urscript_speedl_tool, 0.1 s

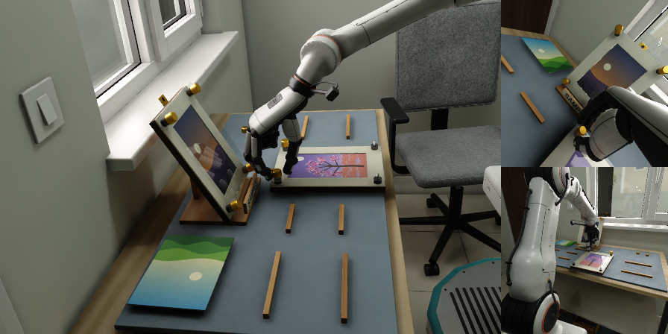R 6 562 1046, 2 100 1, -99 2 -14, 26, tips 21 43 177, 34 90 178, 9 90 178, -14 58 93, -30 55 85. Base. Camera 632, -5 47 88, 99 10 0

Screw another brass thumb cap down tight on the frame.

speedl(in_tool([-0.002, 0.002, -0.005, -0.01, -0.03, -0.93]), a=5)
rq_move(206)
set_thumb([0.000, 0.000, 0.000])
set_index([0.000, 0.000, 0.000])
set_middle([0.000, 0.000, 0.000])
set_ring([0.000, 0.000, 0.000])
set_little([0.000, 0.000, 0.000])
set_base([0.000, 0.000, 0.00])
